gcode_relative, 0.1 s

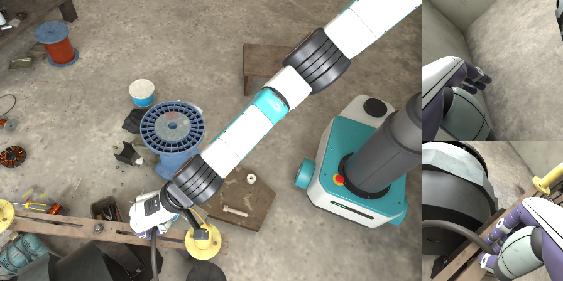R 574 -551 541, 5 3 -100, 57 -82 0, 6, tips 15 36 123, 22 58 122, 4 55 123, -13 50 119, -28 52 107. L 378 -49 776, 0 0 -100, -100 0 0, 93, tips 15 10 122, 21 -103 119, 4 -105 123, -13 -106 119, -28 -102 98. Camera 693 -391 1221, -50 -17 -85, -40 92 5

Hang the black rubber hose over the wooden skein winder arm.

T1 G91 G1 X0.0 Y0.0 Z0.0 A0.0 B0.0 C0.0 S0.0
T1 M100 (thumb) 0.2 -3.1 0.8
T1 M100 (index) -0.2 2.2 1.0
T1 M100 (middle) -0.1 2.4 0.5
T1 M100 (ring) -0.2 2.3 -0.2
T1 M100 (little) -0.6 2.0 0.4
